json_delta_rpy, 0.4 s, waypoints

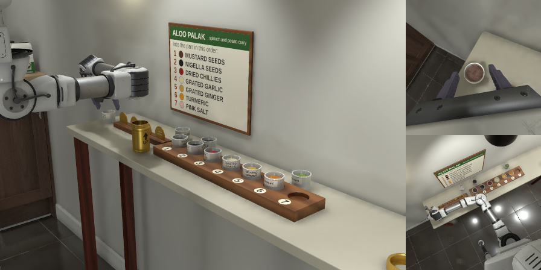R 688 526 65, 41 44 -80, 73 -68 0, 68. Camera 27 -1226 536, 51 81 -31, 85 -53 0

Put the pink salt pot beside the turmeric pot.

{"arm": {"position": {"x": 4.2, "y": 4.6, "z": -30.6}, "rotation": {"roll": 0.1, "pitch": 0.0, "yaw": 0.0}}}
